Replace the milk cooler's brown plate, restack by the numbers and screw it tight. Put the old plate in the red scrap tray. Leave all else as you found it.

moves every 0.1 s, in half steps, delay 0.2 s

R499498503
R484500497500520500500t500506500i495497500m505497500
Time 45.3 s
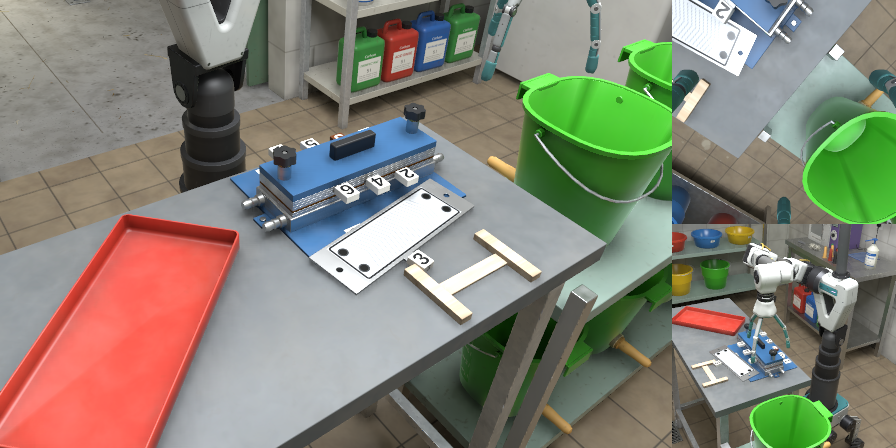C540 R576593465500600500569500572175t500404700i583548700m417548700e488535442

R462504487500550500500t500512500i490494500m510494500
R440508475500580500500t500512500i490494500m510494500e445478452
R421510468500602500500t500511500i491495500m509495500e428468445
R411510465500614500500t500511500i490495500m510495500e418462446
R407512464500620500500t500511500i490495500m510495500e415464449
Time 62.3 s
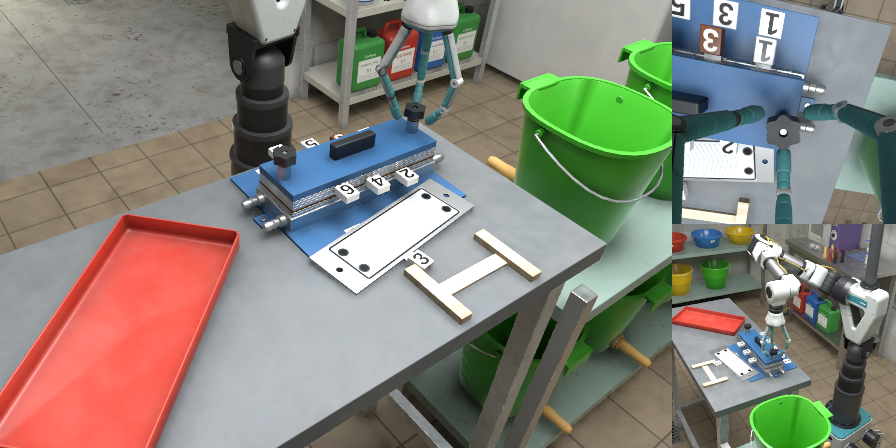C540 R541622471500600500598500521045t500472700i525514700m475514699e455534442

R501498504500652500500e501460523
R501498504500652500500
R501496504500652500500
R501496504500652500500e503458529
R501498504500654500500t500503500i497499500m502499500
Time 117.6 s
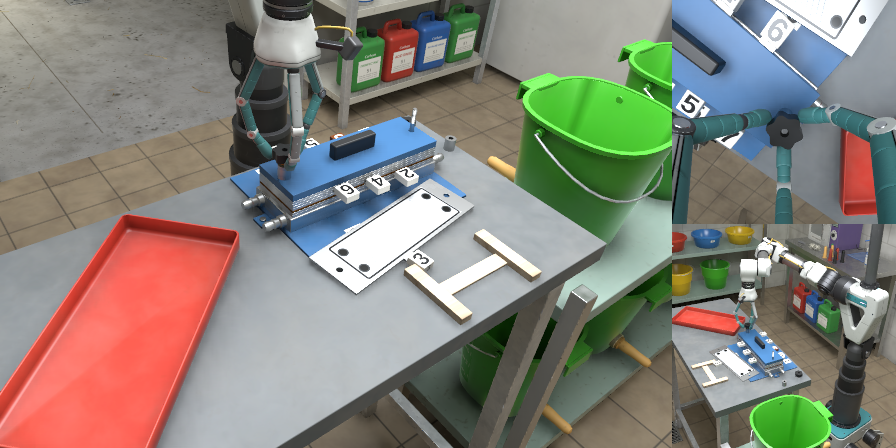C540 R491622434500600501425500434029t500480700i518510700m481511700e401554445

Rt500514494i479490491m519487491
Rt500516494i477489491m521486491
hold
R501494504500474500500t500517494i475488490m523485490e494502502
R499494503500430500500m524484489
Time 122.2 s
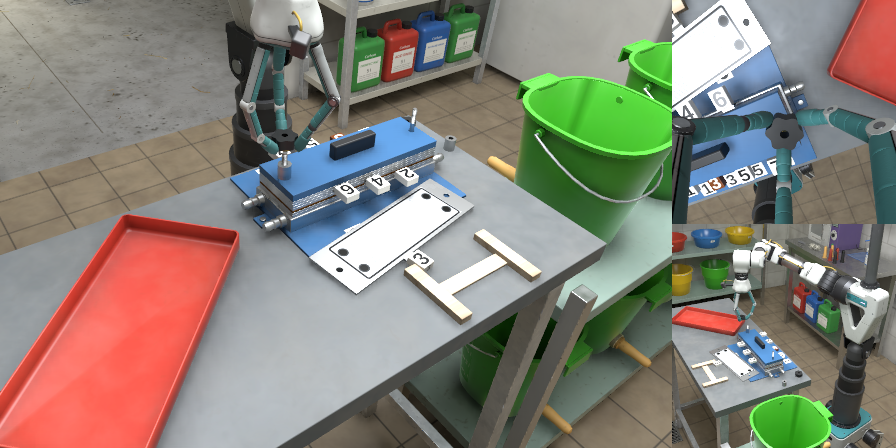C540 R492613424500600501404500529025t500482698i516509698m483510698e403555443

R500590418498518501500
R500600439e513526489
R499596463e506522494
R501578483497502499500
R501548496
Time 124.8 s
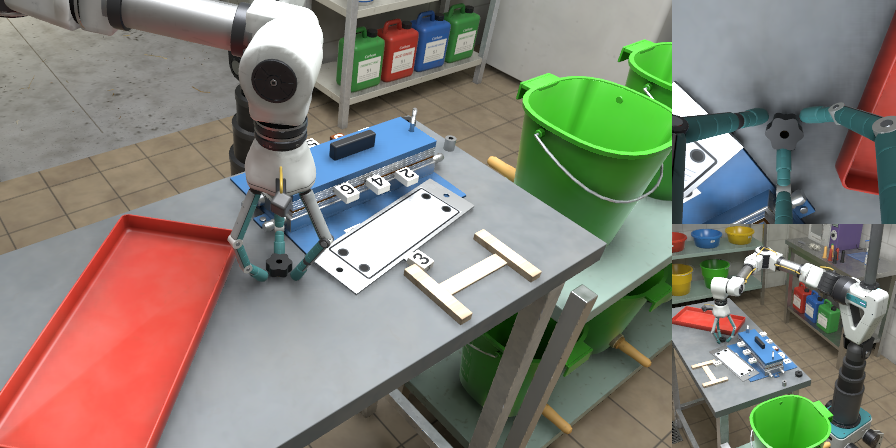C540 R492646402500600500410500543037t500476698i522513699m478513699e408564440

R501466504
R500434508t500499502i499500501m501500501
R500400519498508501500t500501502i498499501m503499501e495476506
R501388535498520501500t500502501i497498501e490468509
R499396551500550500500t500504499i496497499m505497499
R498412561500582500500t500511497i486492496m513492496
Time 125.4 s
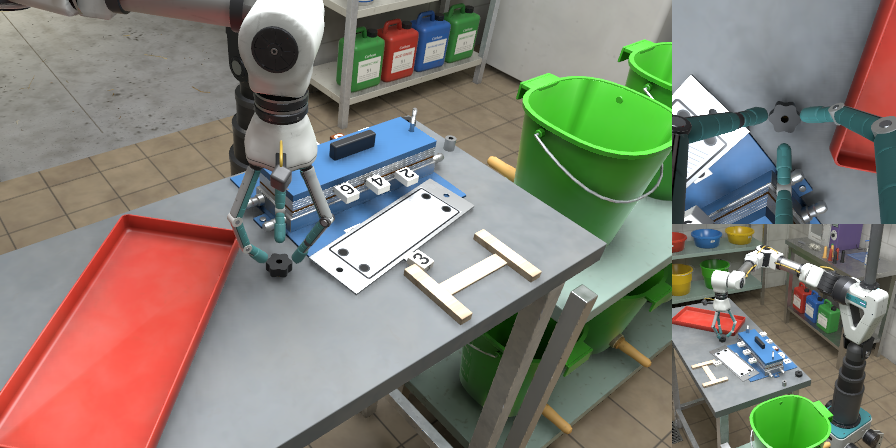C540 R492636403500600500411500545035t500476700i521512699m480512700e407562440

R497430572500608500500t500501500i499500500m500499500
R498442582500618500500i503502501m497502501e483484512
R499448590502622499500m493504502
R498450595503624501500
R497458591503622501500
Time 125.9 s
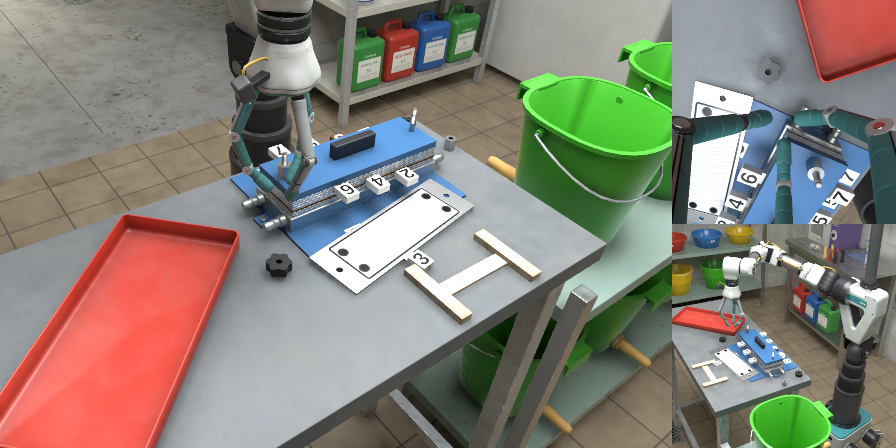C540 R492620416500600499454501589027t500479699i517510699m483510699e404557442

R497472585503614501500
R498502561502582499500
R499528538500546500500
R500532519e492512500
R500520508e496502501
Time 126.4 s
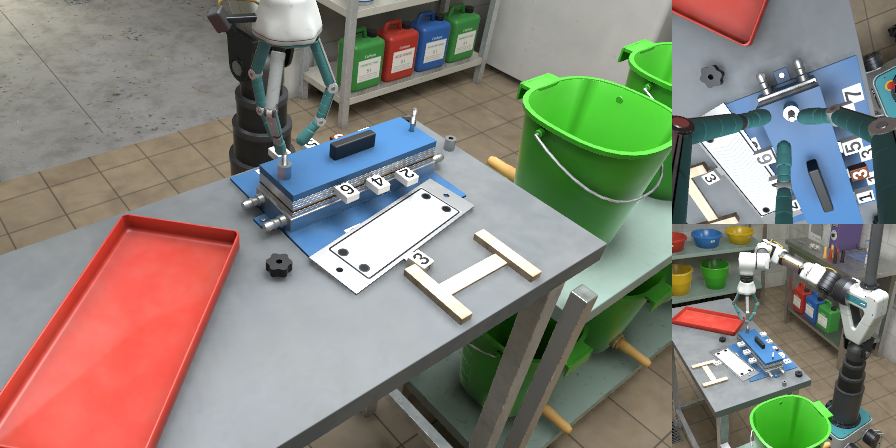C540 R491615432500600500527500596030t500479699i519511699m482511699e402555444

hold
hold
hold
hold
R499516503
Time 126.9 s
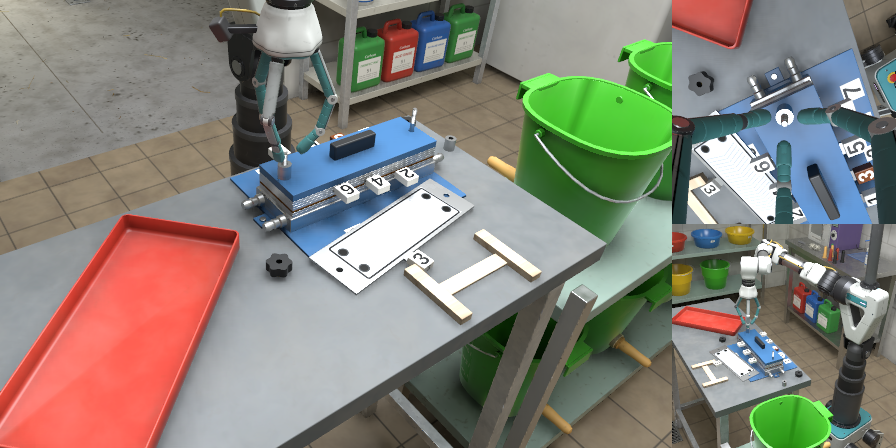C540 R491619433500600500531500595030t500479699i519511699m482511699e401556444

R497534503t500502500i498499500m502499500
R497548503t500504500i497498500m504498500
R497546503t500504500i497498500
R499532504t500504500i497498500m504498500
Rt500504500i497498500m503498500
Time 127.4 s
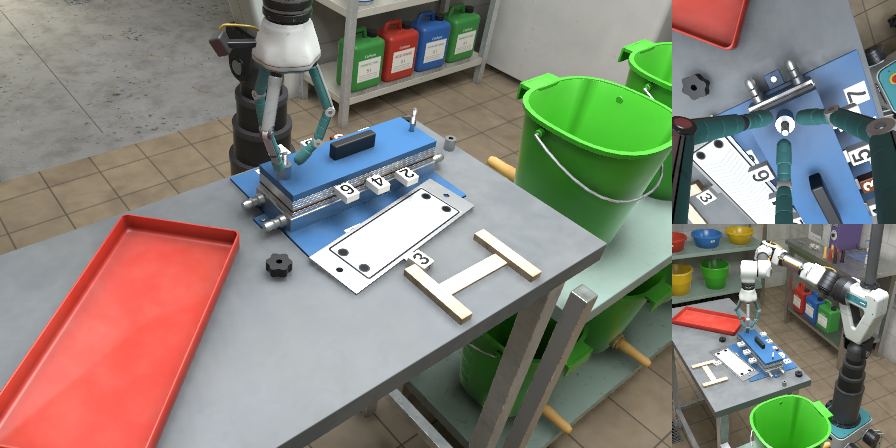C540 R491624433500600500531500595025t500482699i517510699m484509699e401558444

Rt500504500i497498500m503498500
Rt500504500i497498500m504498500
Rt500499500i496498500m499500500
Rt500504498i495497498m505497498
Rt500509497i490494496m511494496
Ri491495496m512494496
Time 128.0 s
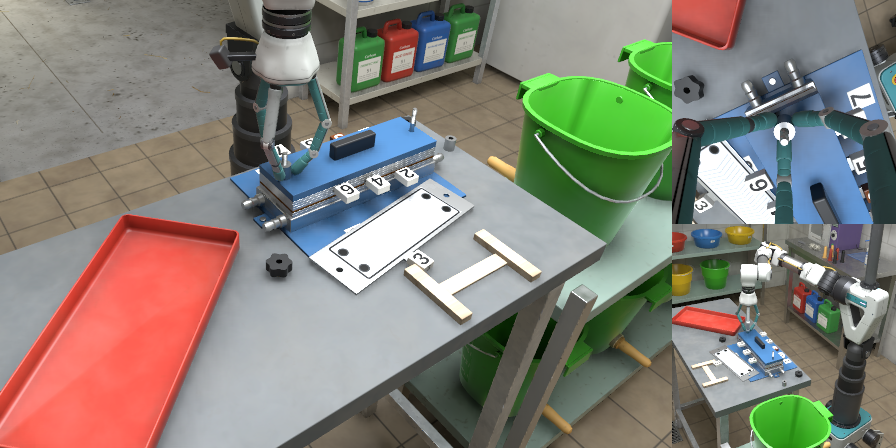C540 R491627433500600500531500595017t500485700i513507700m487508700e400559444

R501490502
R501478502t500507498m511493496
R501458502
R499436504i491495497m511492496
R501418504
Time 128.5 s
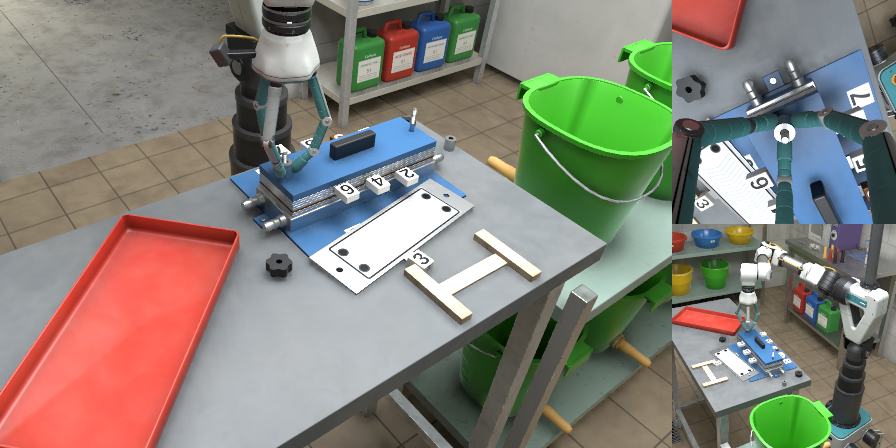C540 R491626433500600500531500595014t500487699i512507699m488508699e400559444

R501406502e504468505
R507418483t500508497i490495496m512492495
R515446453
R526484423i489495496
R532520400m513492495
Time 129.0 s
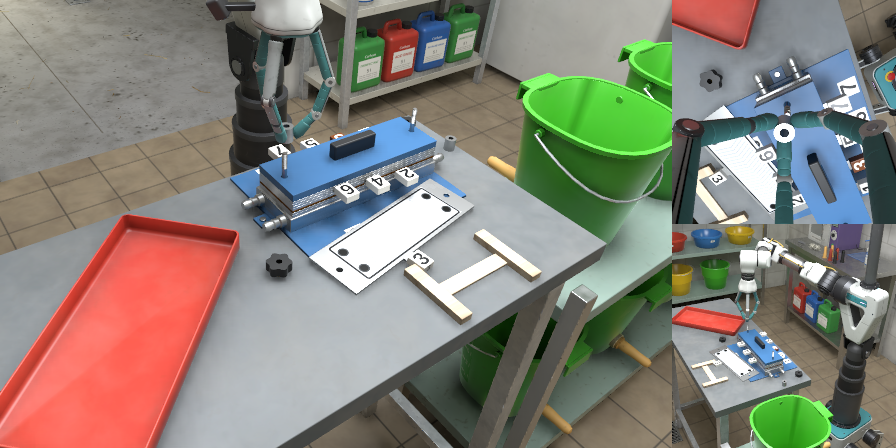C540 R492610432500600500531500595014t500487699i512507699m488507699e402554444

R535544391500500500500m513491495
R534556389t500509497i488494495m514491494e548504481
R536558388t500510497i486493495m516490494e555502481
R536558388m516490493e561500481
R532566396i487494495
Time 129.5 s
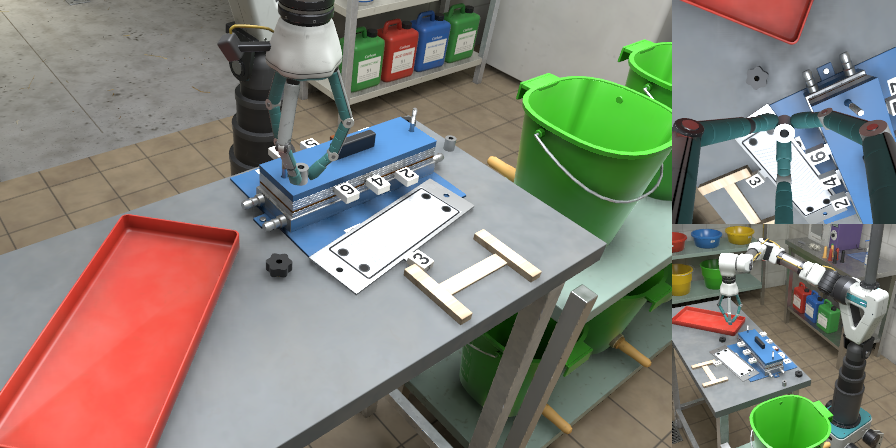C540 R498616411500600501531499595014t500487699i511507698m488507699e411552441

R528580408
R521588433
R513584460
R507562483
R501534497
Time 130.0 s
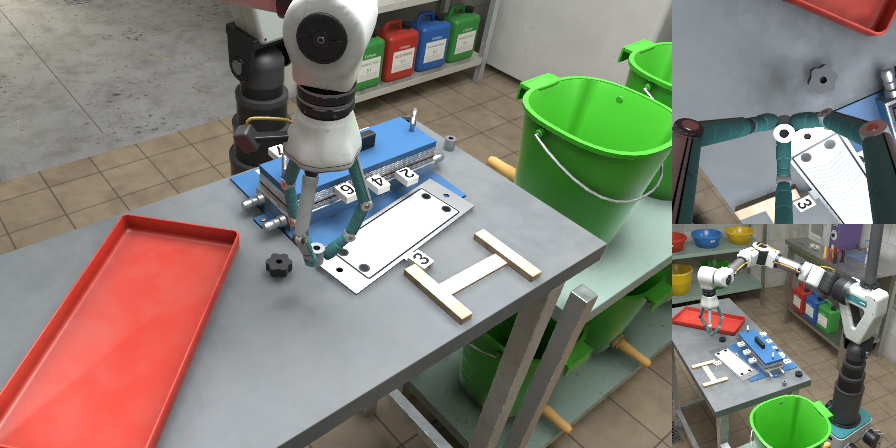C540 R504632391500600501531499595014t500487699i511507698m488507699e423554437

hold
R499502503
hold
hold
R499514503
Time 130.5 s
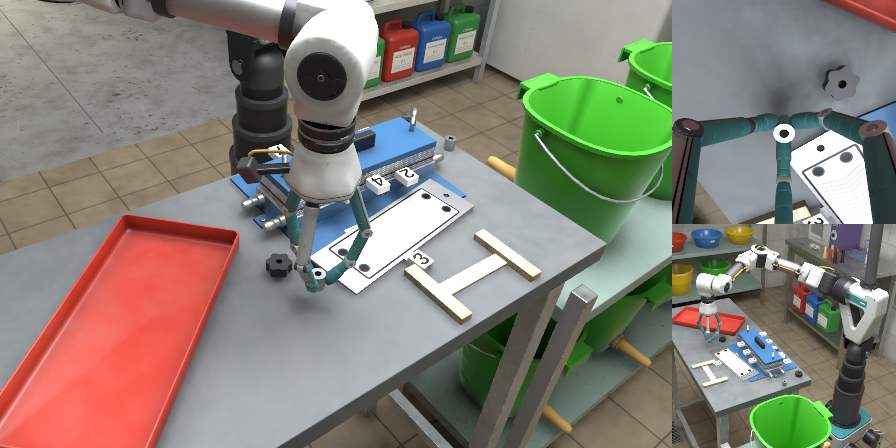C540 R504638389500600500531500595014t500487699i511507698m488507699e424557436

R497528503
R497536505e503512497
R499530503t500508497i490495496m512493495e504506499
R499516504t500503499i497498499m504498499
Rt500499500i501500500m499500500
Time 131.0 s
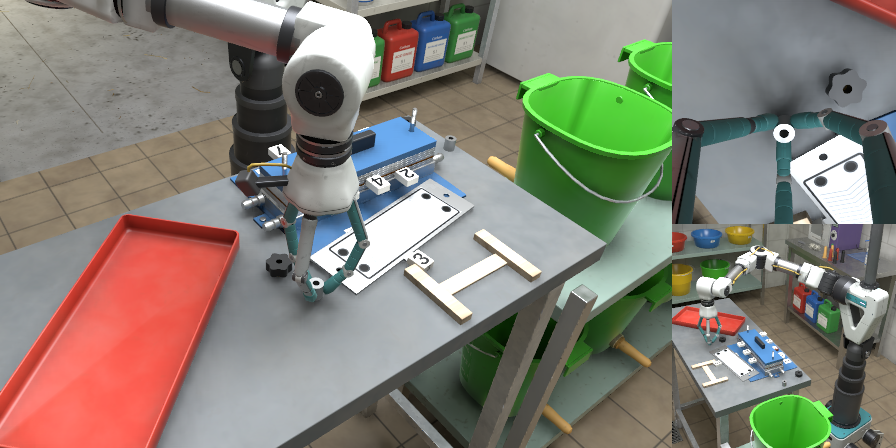C540 R504643389500600500531500595014t500487699i511507698m488507699e424558435

Ri501501500m499500500
R499498503t500498500i501501500m498501500
Rt500498500i502501500m498501500
Rt500494500i504502500m496503500
Ri505502500
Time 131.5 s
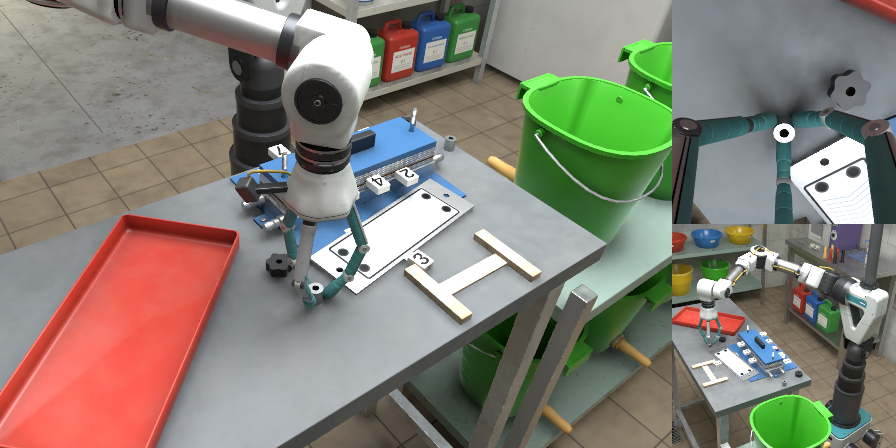C540 R504645390500600500531500595019t500485699i513508699m485508699e424558436

Rt500495501m497502500
Ri502501501
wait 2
R499482504t500495500i505503500m495503500
R499466504t500489500i510506500m491505500
R500444506t500484500i514508500m486508500
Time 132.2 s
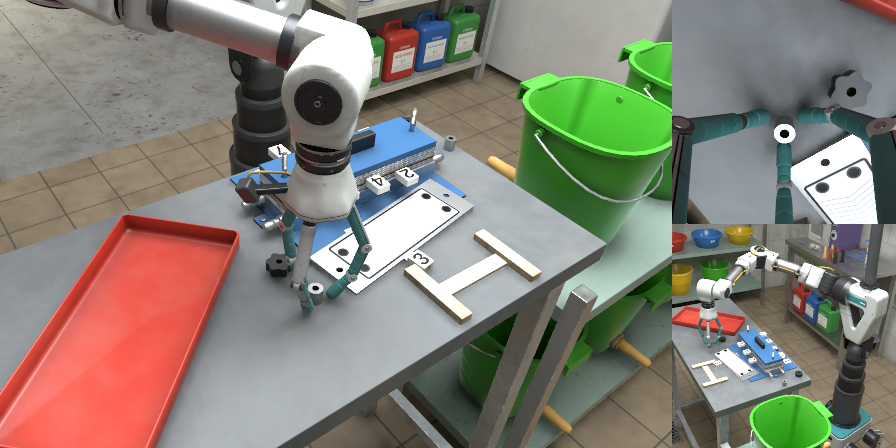C540 R504645389500600500531500595030t500478700i519510700m481511700e424558435

R502434512t500483500i515509500m485509500
R502428520500498500500t500483500i515509500m484509500
R505432530500494500500t500483500i516509500m484509500
R506442540500486500500t500483500i516509500m485509500
R506452546500478500500t500483500i516509500m485509500e491486505
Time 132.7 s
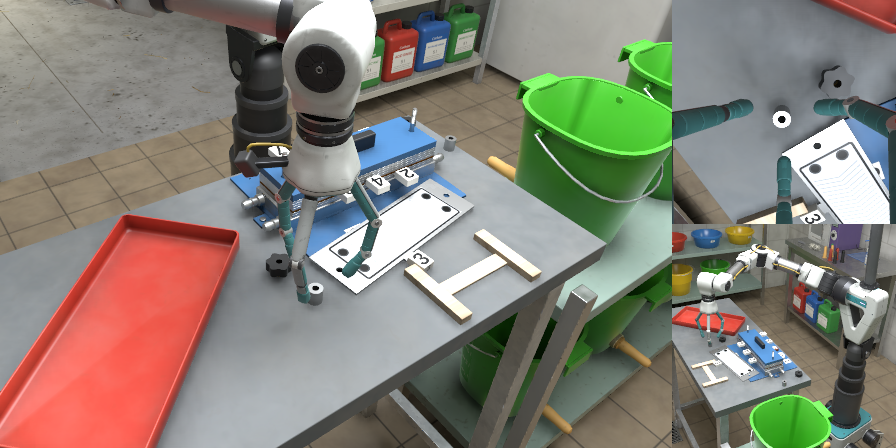C540 R504635391500600500531500595073t500456700i537521700m463522700e423556436

R506464553500474500500t500483500i515509500m485509500e491486505
R508472558500474500500t500483500i515509500m484509500
R507478563501472502500i511506499
R508480567500472500500
R508480567500472500500
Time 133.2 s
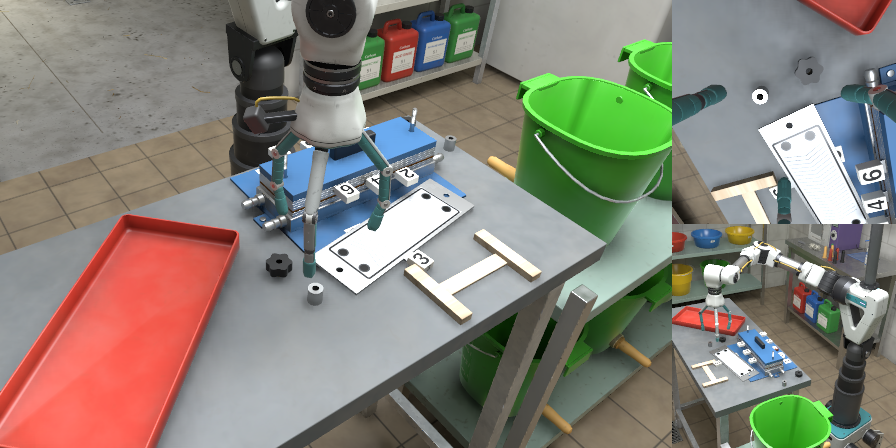C540 R505626399500600500518500598130t500428700i561535700m438536700e421553438

R509482568500474500500
R509480568500472500500
R509482568503472501500
R509480568502472499500e499492503
R509480568500472500500e495490504
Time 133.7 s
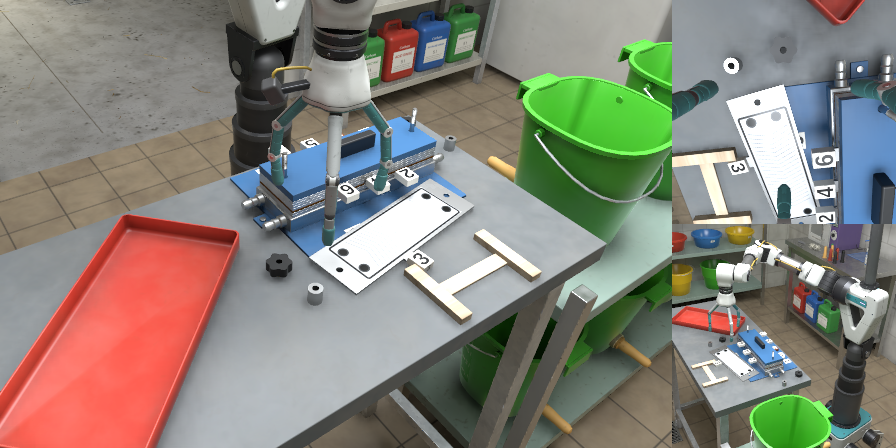C540 R507623413500600499498501600142t500423700i568539699m433539700e419552438

R509480568500472500500e495490504
R509482570500472500500e499492503
R509482568500474500500e501494502
R509482568500474500500e503494501
R509482568502474499500i498503501e507490502
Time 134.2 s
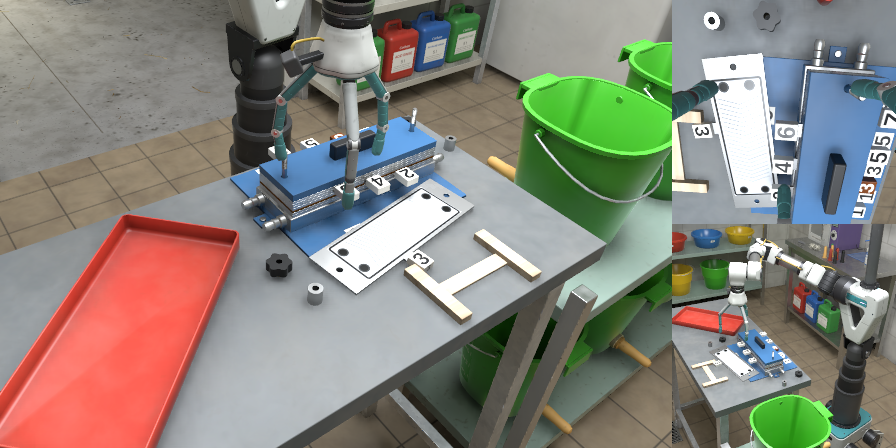C540 R509619426500600500478500598142t500423700i568538699m433539700e418550439

R509482568502472499500i499501501
R509482568502472499500
R509482568500472500500i500499500
R509482568500472500500
R508484567500472500500
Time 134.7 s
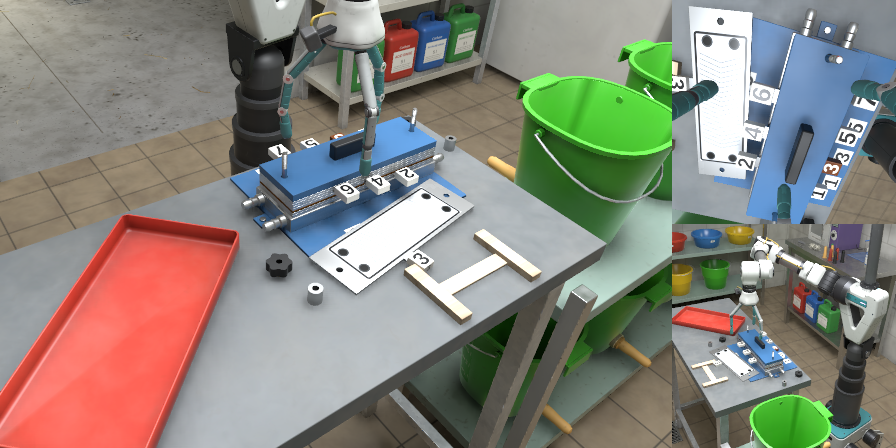C540 R511616439500600500460500592142t500423700i567539700m433539700e420547440

R509494562501474502500
R507504555501476502500
R507524542500482500500
R503538530e503510497
R502542518
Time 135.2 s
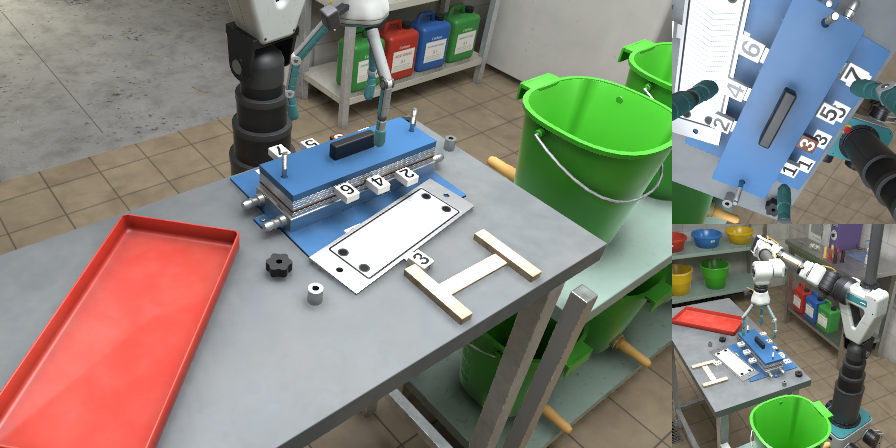C540 R513614452500600500443500582142t500423700i567539700m433539700e423545439

R499536511
hold
R499510503
hold
hold
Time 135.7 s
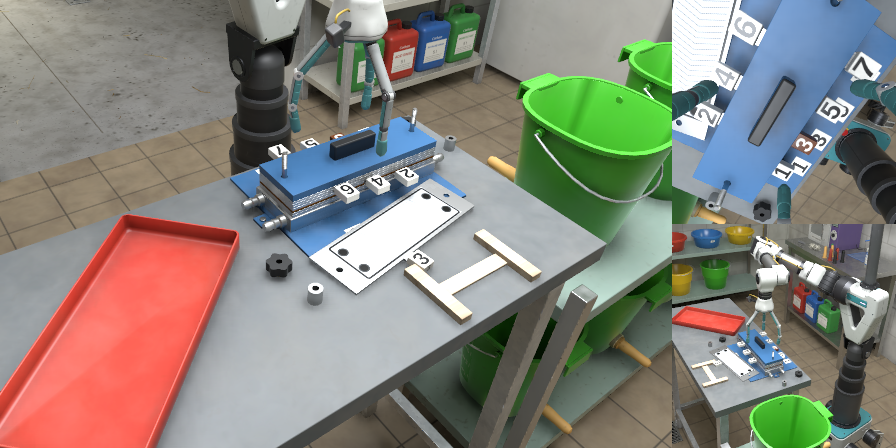C540 R514622456500600500439500579142t500423700i567539700m433539700e424546439

hold
R501516504
R501532504
R499538504
R499534503
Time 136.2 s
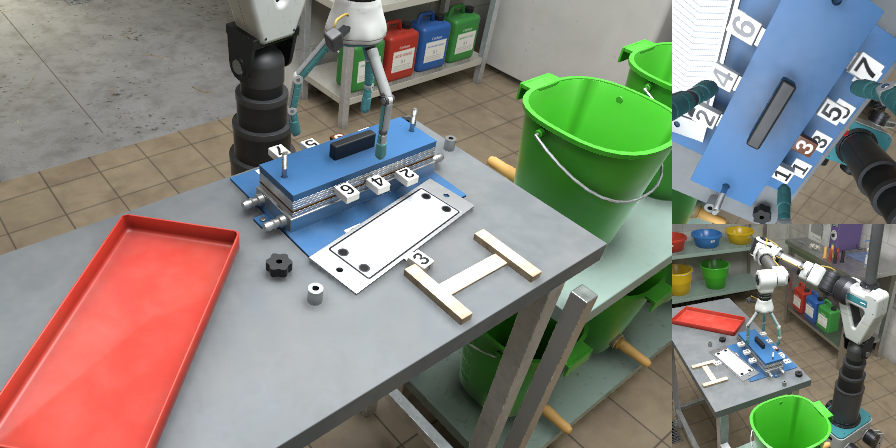C540 R514624456500600500439500579142t500423700i567539700m433539700e424547439

R499526503500502500500
R501522502
R501514504
hold
hold
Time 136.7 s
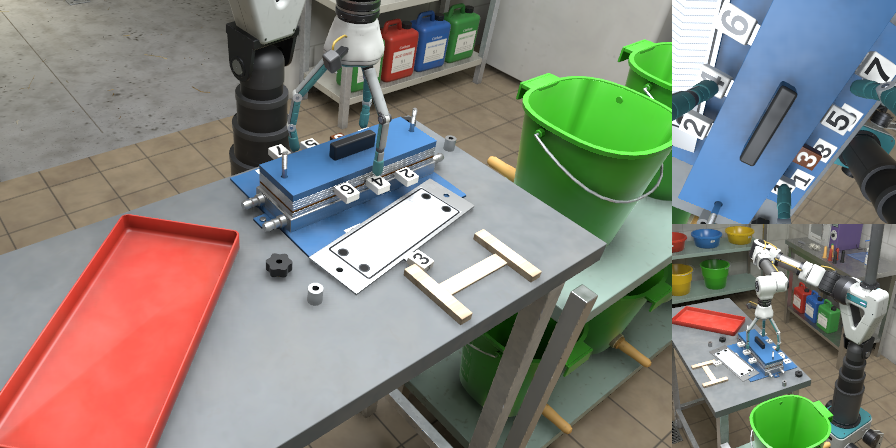C540 R514630456500600500440500580142t500423700i567539700m433539700e424550437

Rt500501500i498499500m501499500
Rt500507500i493496500m506496500
Rt500510500i490495500m509495500
Rt500510500i490495500m509495500
Rt500510500i490494500m509495500
Rt500499500i490494500m509494500
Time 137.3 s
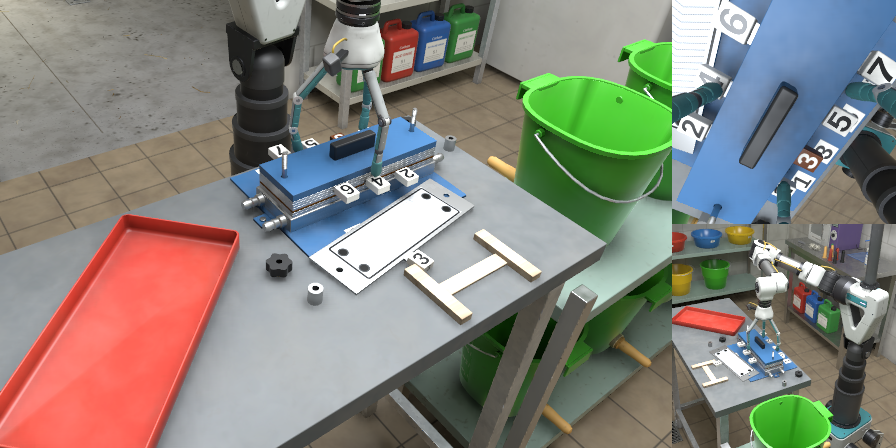C540 R514631456500600500440500580129t500429700i561535700m438536700e424550437

Ri501500500m509494500
Rm509493500
Rt500499500i505501500m509493500
Rm509493500
Rm509492500
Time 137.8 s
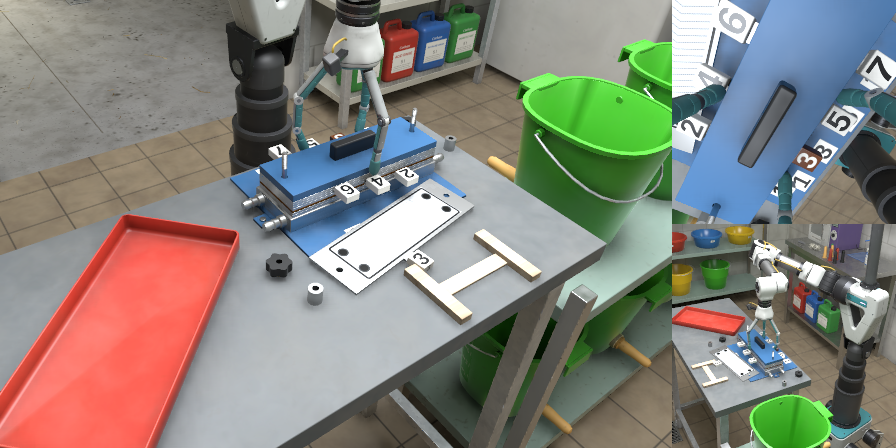C540 R514631456500600500440500580116t500431700i555533700m449531700e424550437

R500498500t500507500i491495500m507493500
Rt500521500i473485499m522484497
Rt500534498i458476494m538474492
Rt500537498i464475494m540471490
Rt500548494i472470492m534466489
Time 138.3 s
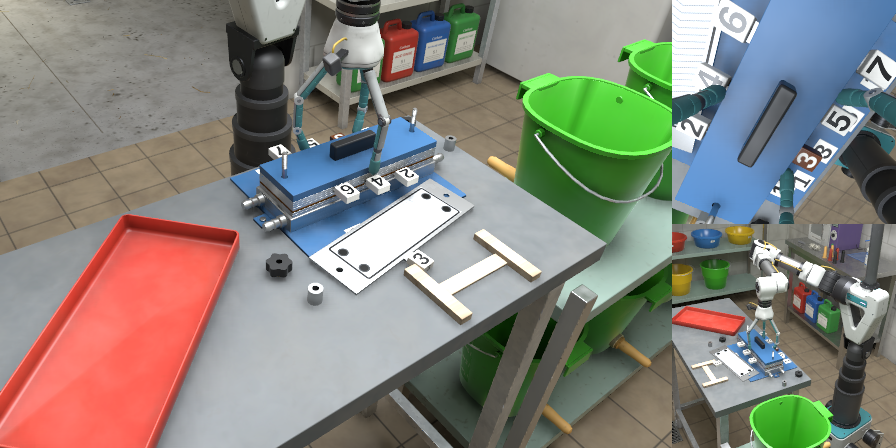C540 R514631456500600500440500580107t500432700i549531700m456531700e424551437

Rt500546494i486469494m520464491
Rt500544495i488467494m514463492
R499496503i489467494m512462492
Ri491467495m511462493
Ri492467495m509462493
R501496502i494467495m508461493
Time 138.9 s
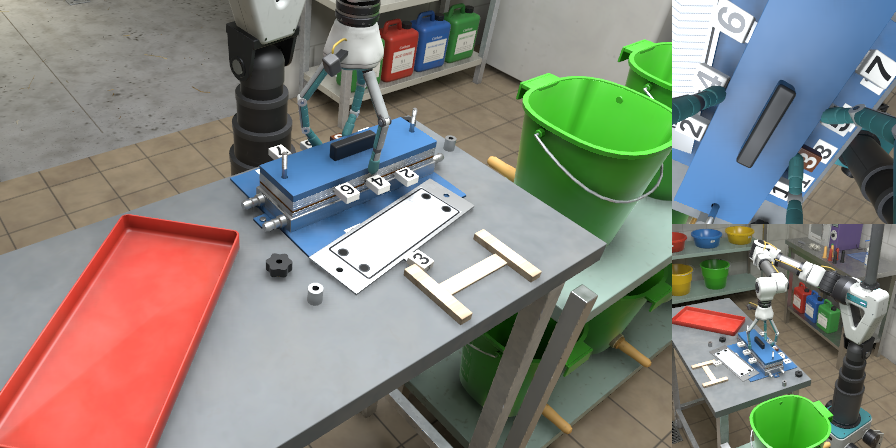C540 R513631456500600500440499580085t500432698i530528698m476528698e424551437

Ri495467495m506461493
Ri497467495m505460493
R501496502i498466495m504460493
hold
R499496503
hold
hold
R499496503
hold
hold
R499490504
R499486504
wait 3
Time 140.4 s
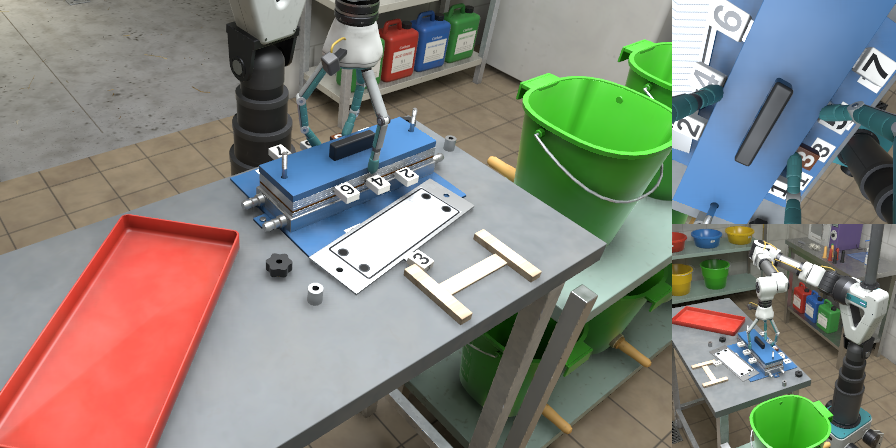C540 R513631457499600501440499580085t500430698i532526699m476526698e424551437

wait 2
R501490504
R501488504
R501478504e495492504
R501464504e494484506
R501444504e492476509
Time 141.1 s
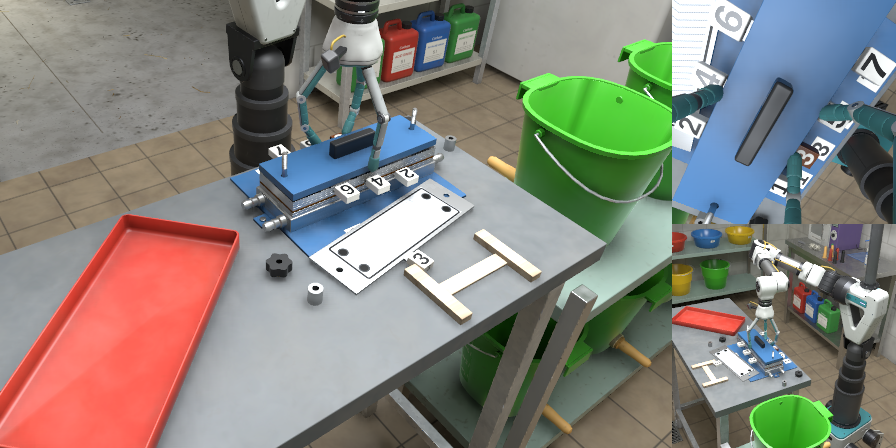C540 R513630457500600501440499580085t500430698i532526699m477526698e424550437

R501424504
R501414504
R499418504
R499440504
hold
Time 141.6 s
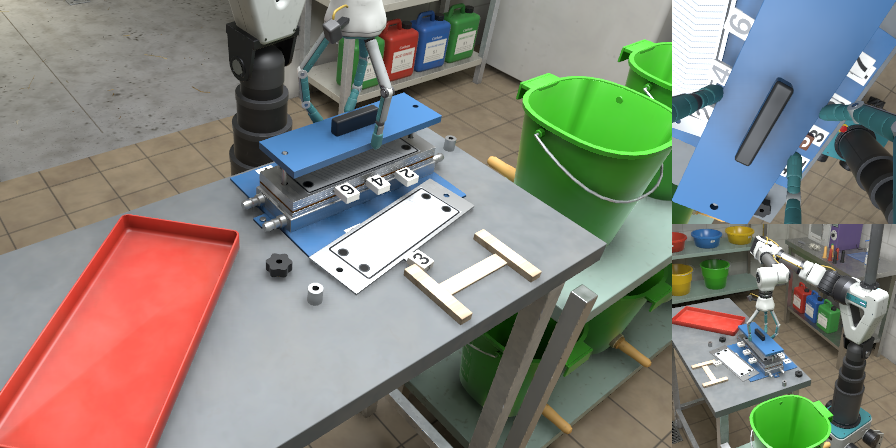C540 R513619457500600501440499580085t500430698i532526699m477526698e423546439

hold
hold
hold
R498484488
R498480467
R496486432m501462494
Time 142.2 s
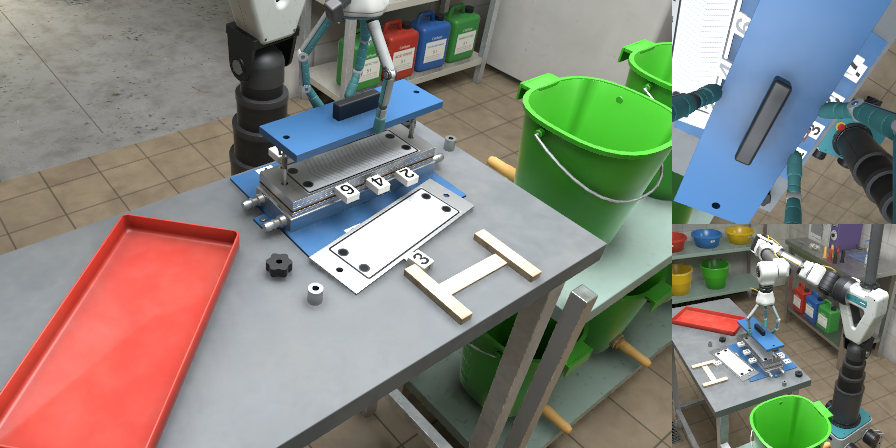C540 R513614457500600501440499580085t500429698i534524699m478526698e424543440

R493500404497502499500e474524498
R490512382e478528496
R489516371e484530495
R490516367e492526494
R490516367e500522494
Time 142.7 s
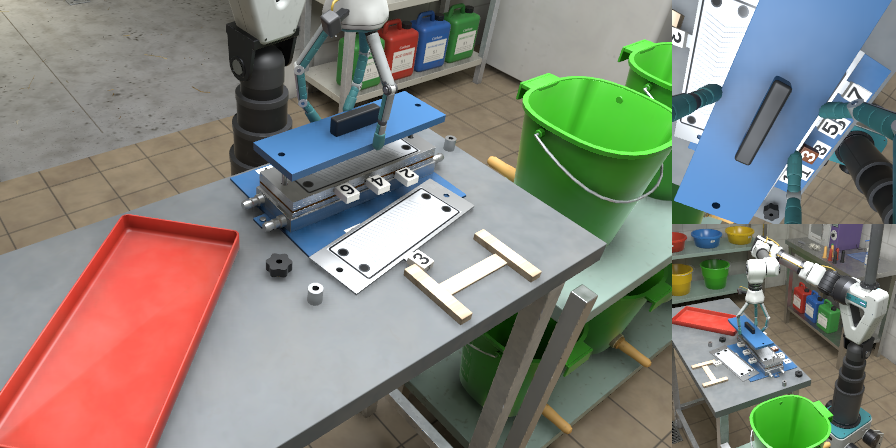C540 R512614443500600501440499580085t500429698i534524699m478526698e421546439

R488516368e506522492
R490514367497502499500e514518491
R488516368e520514492
R488516368e531510490
R490516369
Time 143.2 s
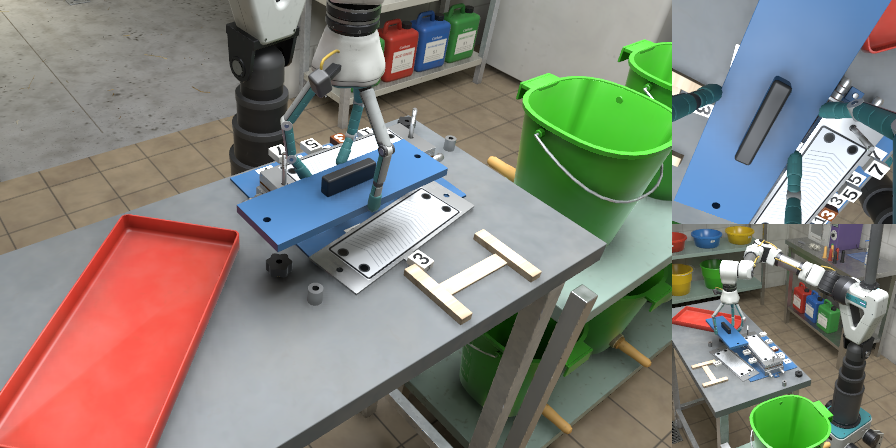C540 R510619414500600501441499580085t500429698i534524699m478526698e421551438

R490514369
R490516369
R489520371496502499500
R492540387e566522490
R493560410
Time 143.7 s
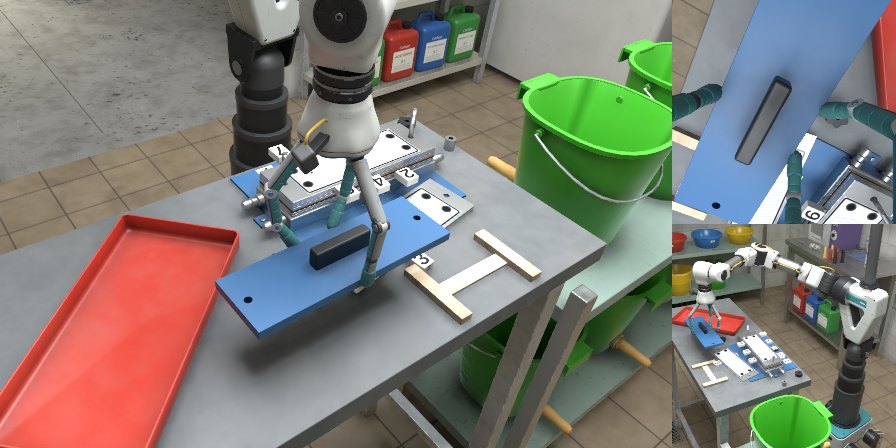C540 R507624386500600502441499581085t500429698i534524699m478526698e429553436

R495568445
R496562474
R498538494
Ri494469495m500462494
hold
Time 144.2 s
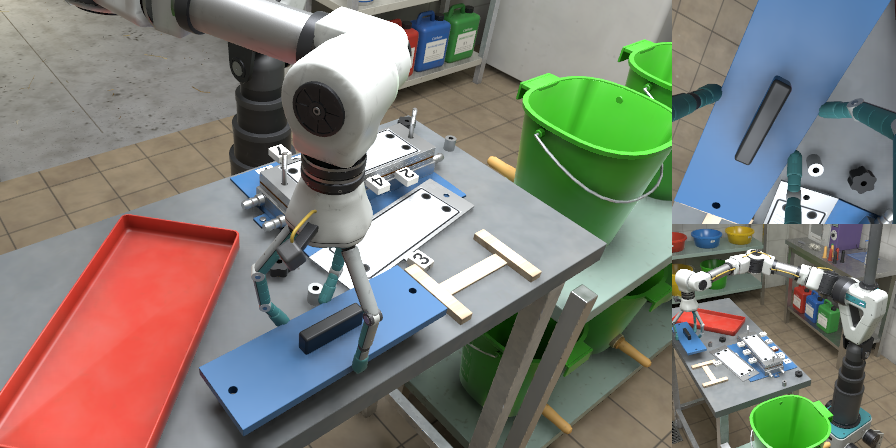C540 R506637368500600501442499581085t500429698i534524699m478526698e440559434

hold
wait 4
R500488506
hold
hold
hold
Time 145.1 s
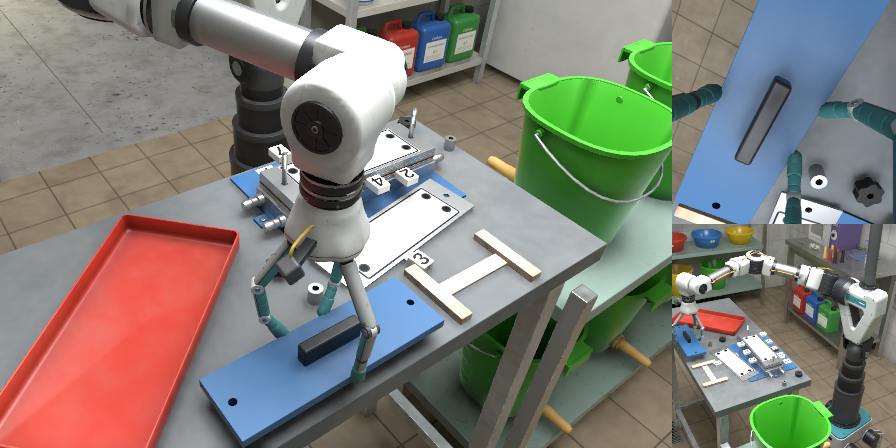C540 R506639368500600500442500581085t500429698i534524699m478526698e439560433

hold
R499508504
R499526504i493469494m499462494
R499534504e508516498
R499528504e510512497
hold
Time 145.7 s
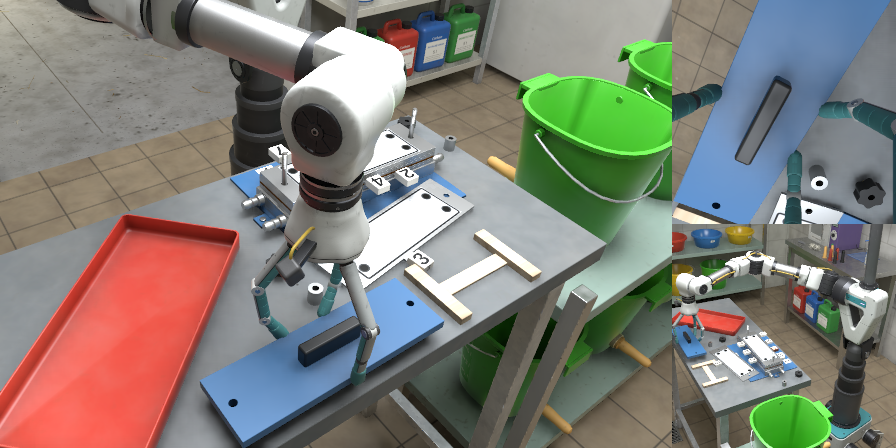C540 R506641368500600500442500581085t500429698i534524699m478526698e439561433

R500504506t500537499i490481497m502474496
Rt500512501i498493500m501493500
R501498504t500499500i501500500m500501500
R501496502t500499500i502500500m499501500
Rt500499500i503500500m498501500
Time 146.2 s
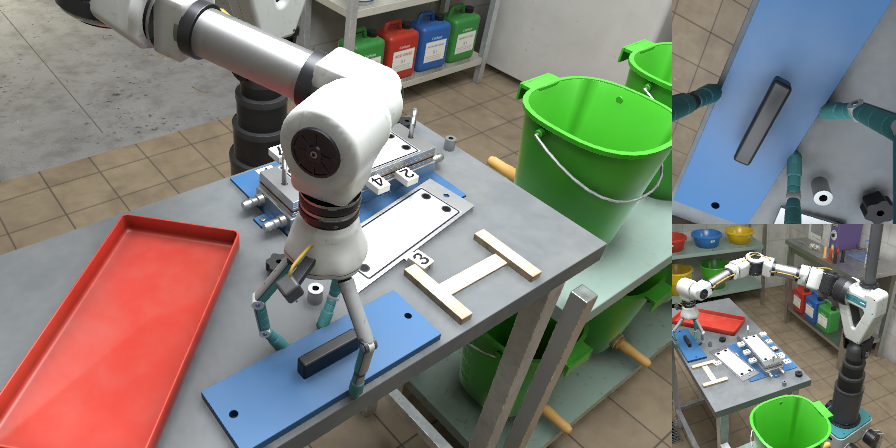C540 R506646368500600500442500581085t500429698i533525699m478526698e440562433

Rt500499500i503500500m497500500
Rt500496500i508502500m491501500
Rt500492501i520507500m477506501
Rt500489501i527511500m464512500
Rt500488501i523510500m465510501
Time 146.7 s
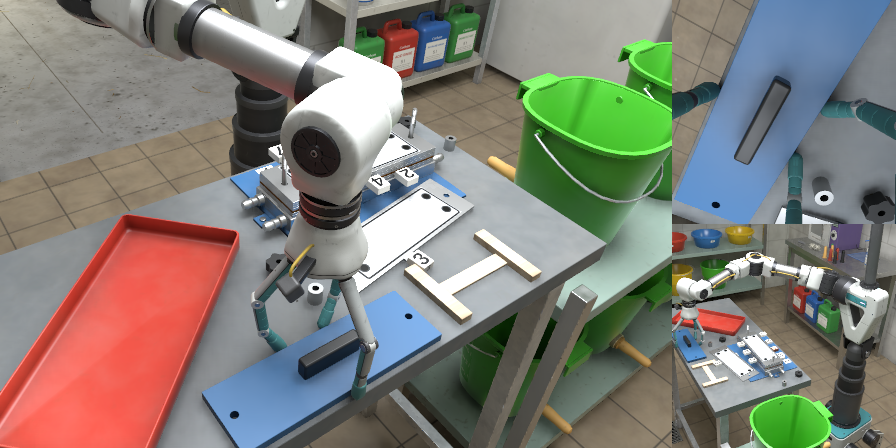C540 R506646368500600500442500581093t500425698i537527699m475528698e440562433

Rt500494501i512506500m479505500
Rt500499501
Rt500503500
R501498502t500504500
Rt500505500
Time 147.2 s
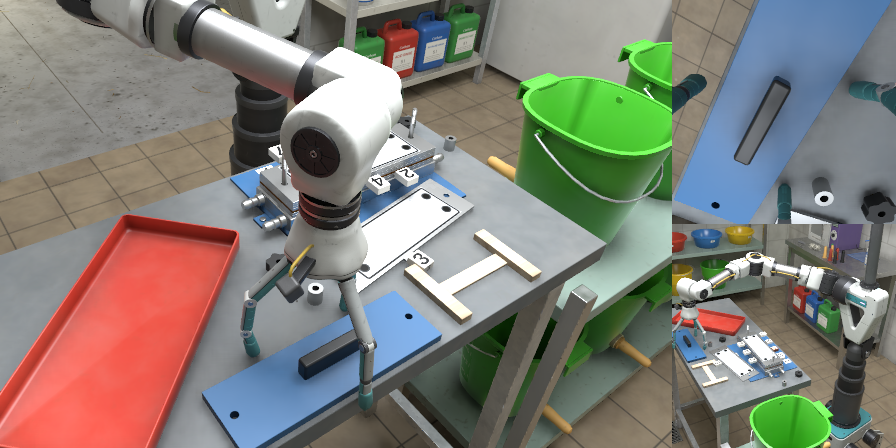C540 R506646368500600500442500581147t500413699i565538699m434539699e440562433

Rt500505500
Rt500504500
Rt500504500
Rt500504500
Rt500504500
R499478504
R498448507
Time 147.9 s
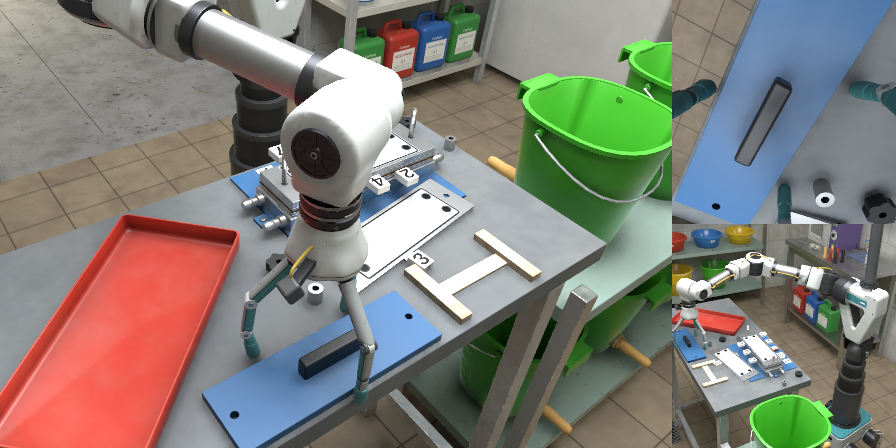C540 R506646368500600500442500581140t500422699i565538699m434539699e440562433

R499414517500504500500t500506500i494496500m506496500
R501392535500512500500t500511500i490493500m511493500
R501390565499530503500t500513500i489493500m512493500e468454512
R500406594499556503500t500513500i489493500m512493500e454454512
R499426618497574505500t500506500i495497500m505497500
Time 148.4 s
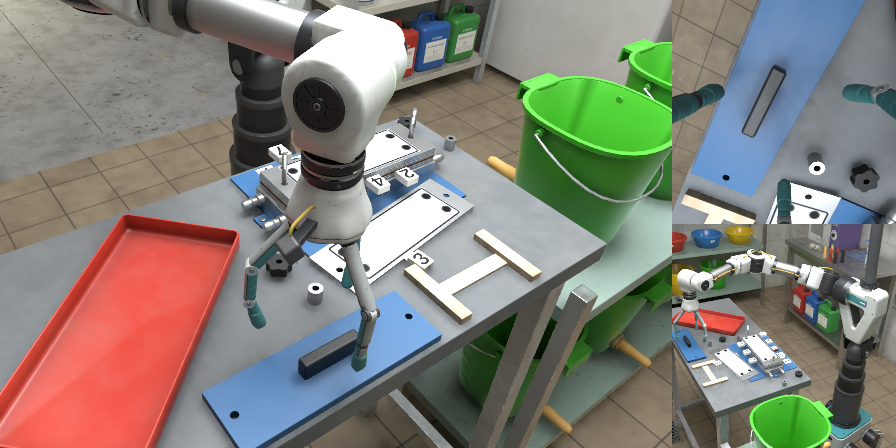C540 R506633371500600500445500584122t500432699i558533699m442534699e438559434

R501446632497582503500t500506500i495497500m504497500
R501456636497584503500t500506500i493496500m507496500
R501462638497584503500t500517499i479488499m521488499e456480514
R502462640499582503500t500501500i500500501m500500501e467474515
R502462640497582503500
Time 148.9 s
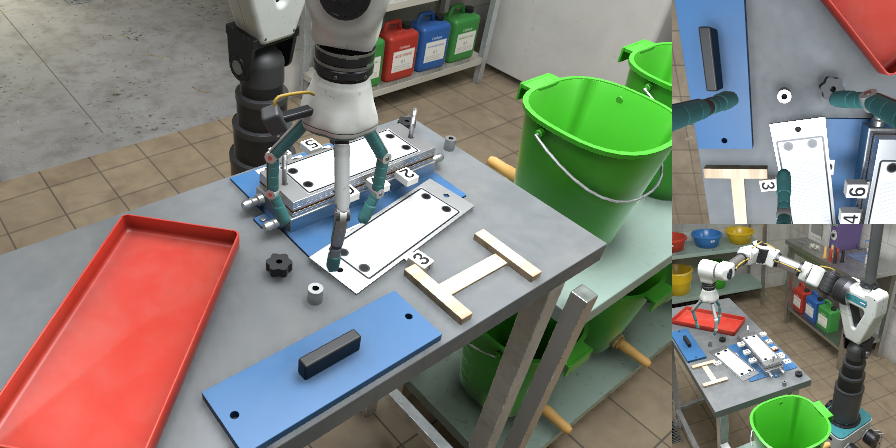C540 R507620394498600497493503600095t500445699i547527699m454527699e426551437

R502462640496582501500t500491501
R502462640496584501500
R502464640496586501500i501501499
R502470640494588502500e498464513
R501496630494582502500e505468511
